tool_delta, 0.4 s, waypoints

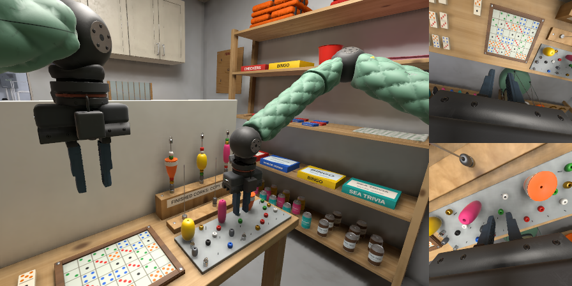R 90 342 545, 0 100 0, 87 0 49, 23. L -189 144 299, 0 100 0, 77 0 63, 24. Camera 401, 1 25 97, 100 -3 0

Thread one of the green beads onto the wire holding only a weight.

R500500535 L500500500
